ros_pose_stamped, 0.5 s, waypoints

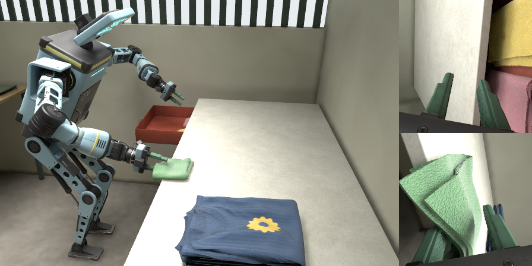R 577 -401 828, 97 -2 -23, 23 0 97, 46. L 536 295 869, 83 -25 -50, -47 16 -87, 32. Base. Camera 867 -1624 1540, -10 91 -41, 99 12 0
right_pose: {position: {x: 0.5772, y: -0.4010, z: 0.8283}, orientation: {x: 0.561, y: 0.549, z: 0.431, w: 0.444}}
right_gripper: {position: 0.0463}
left_pose: {position: {x: 0.5358, y: 0.2954, z: 0.8691}, orientation: {x: -0.512, y: 0.697, z: -0.399, w: 0.304}}
left_gripper: {position: 0.0324}
base: {forward: 0.0000, left: 0.0000, turn_left: 0.000}

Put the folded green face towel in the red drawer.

right_pose: {position: {x: 0.5742, y: -0.4008, z: 0.8101}, orientation: {x: 0.561, y: 0.549, z: 0.431, w: 0.445}}
right_gripper: {position: 0.0000}
